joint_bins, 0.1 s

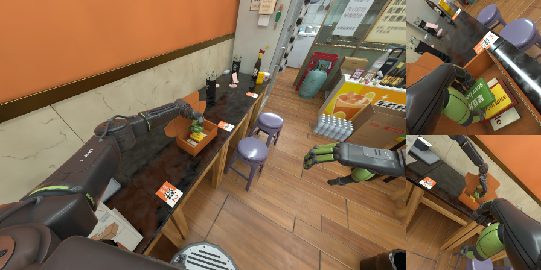R joints 63 90 -57 120 127 -54 -45, 375 -261 300, 11 24 -96, 39 88 27, 56, tips 15 12 125, 21 82 125, 4 82 125, -12 83 121, -28 85 109. L joints 75 26 -85 52 73 -44 2, 692 195 111, 4 10 -99, -90 43 0, 49, tips 16 -14 124, 21 -78 125, 4 -78 126, -12 -73 122, -27 -73 110. Torso joints 434. Base. Camera 103 18 646, 70 17 -70, 23 -97 0

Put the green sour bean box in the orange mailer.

128 128 128 128 128 128 128 148 128 128 128 128 128 128 128 128 128 128 128 128 128 128 128 125 127 128 126 127 131 128 90 128 128 128 128 128 128 128 128 128 128 128 128 128 128 128 128 128 128 128
